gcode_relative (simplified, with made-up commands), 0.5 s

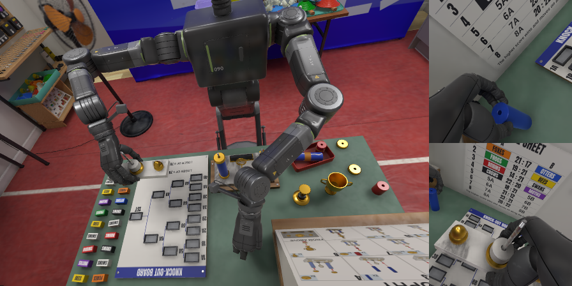R 449 -325 1114, 0 30 -95, 100 0 0, 50, tips 15 14 124, 20 79 125, 4 79 125, -12 79 122, -28 78 109. L 640 -7 962, 0 0 -100, -97 26 0, 26, tips 16 -25 124, 24 -66 125, 5 -66 125, -10 -40 60, -21 -39 54. Base. Camera 760 28 1641, -59 -15 -80, -1 98 -18

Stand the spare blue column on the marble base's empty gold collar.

T1 G91 G1 X0.4 Y-0.1 Z-0.2 A0.0 B0.0 C0.0 S34.9
T2 G91 G1 X-15.4 Y7.6 Z48.2 A0.1 B0.0 C-2.2 S11.2
T2 M100 (thumb) -1.1 4.4 2.7
T2 M100 (index) 0.3 -2.5 1.8
T2 M100 (middle) 1.0 -2.0 1.5
T2 M100 (ring) 0.2 -1.5 -3.0
T2 M100 (little) -0.6 -0.6 -2.2
